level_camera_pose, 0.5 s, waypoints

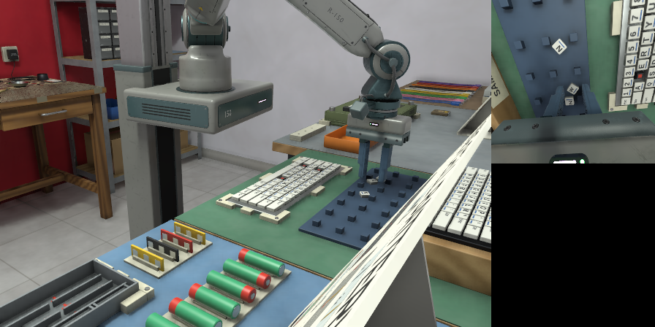R 260 296 784, 1 100 1, -80 0 60, 30. Base. Camera 324, 0 33 94, 100 -1 0
R565574446501600501420500560030 B500500500

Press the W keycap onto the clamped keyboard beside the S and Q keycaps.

R565576446501600501420500560027
